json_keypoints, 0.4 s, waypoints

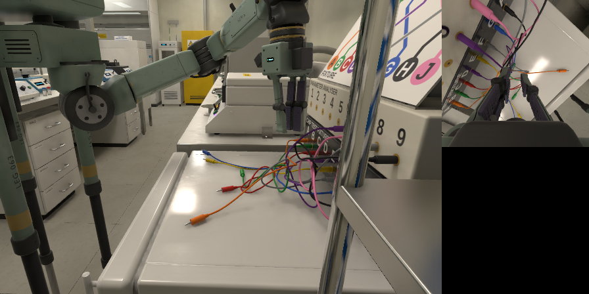R 705 -81 178, 8 -8 -99, -78 -63 -1, 20. Base. Camera 638 -609 309, -12 94 -33, 99 13 0
{"arm": {"points": [695.7, -70.7, 297.5, 720.8, -68.0, 178.5, 689.4, -93.6, 178.2]}, "base": [0.0, 0.0, 0.000]}

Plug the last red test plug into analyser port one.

{"arm": {"points": [663.0, -57.8, 271.2, 683.6, -73.8, 152.3, 643.1, -75.4, 152.4]}}
